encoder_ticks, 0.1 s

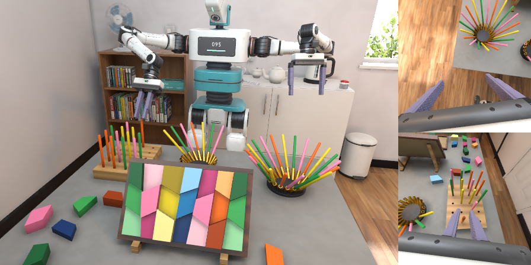R joints 105 43 -117 101 -118 58 -105, 614 -237 193, 57 -6 -82, -10 -99 0, 28. L joints 105 91 -85 119 -92 97 -133, 386 451 292, 24 9 -97, 34 -94 0, 128. Torso joints 378. Base. Camera 1652 271 598, -90 -21 -39, -24 97 1
3240,2542,721,3195,709,2710,851,28,3246,3079,1076,3397,1003,3156,536,128,378,0,0,2048

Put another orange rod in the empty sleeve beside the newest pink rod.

3191,2534,709,3183,655,2681,887,28,3246,3081,1076,3398,1003,3156,535,128,378,0,0,2048
